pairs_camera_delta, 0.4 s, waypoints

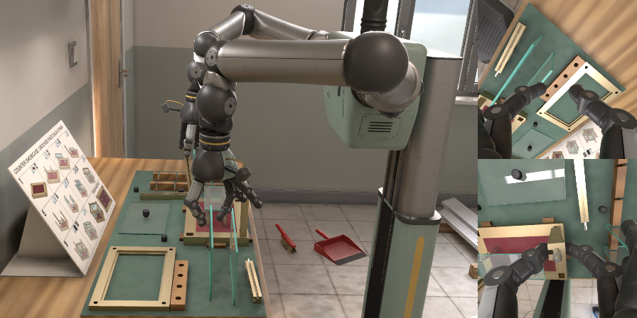R -152 -26 1527, -16 97 18, -5 -19 98, 12, tips 0 -16 145, 23 78 145, 0 13 147, -23 87 141. L -55 115 1027, -5 94 32, -79 16 -60, 26, tips 0 23 145, 23 -102 129, 0 -21 146, -23 -99 132. Base. Camera 656, 5 -95 -32

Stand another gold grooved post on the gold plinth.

R: position x=+0 y=+7 z=+2 rotation rx=+0.9 ry=+0.7 rz=-0.3 grip=-12 thumb thumb_x=+0 thumb_y=+19 thumb_z=-8 index index_x=+0 index_y=+1 index_z=+0 middle middle_x=+0 middle_y=-28 middle_z=-15 ring ring_x=+0 ring_y=+2 ring_z=-2 | L: position x=+0 y=+0 z=+0 thumb thumb_x=+0 thumb_y=-1 thumb_z=+0 index index_x=+0 index_y=+0 index_z=+0 middle middle_x=+0 middle_y=-1 middle_z=+0 ring ring_x=+0 ring_y=-4 ring_z=-4 | base forward=+0 left=+0 turn_left=+0.0
